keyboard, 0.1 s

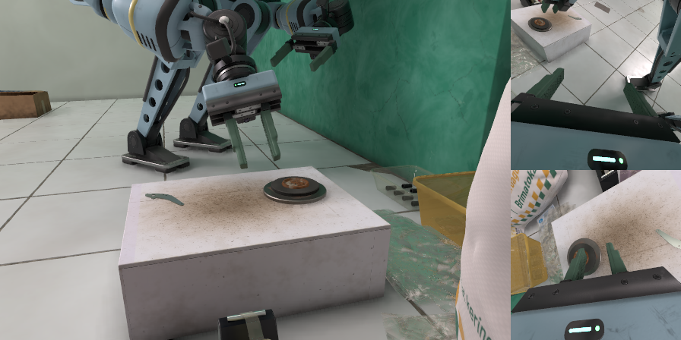R 2 147 512, 24 77 -59, -97 20 -14, 38. L 92 36 919, -62 52 -59, -72 -7 69, 110. Camera 310, -1 31 95, 100 2 0

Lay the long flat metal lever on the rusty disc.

R> a9 s1 i2 e7 l2
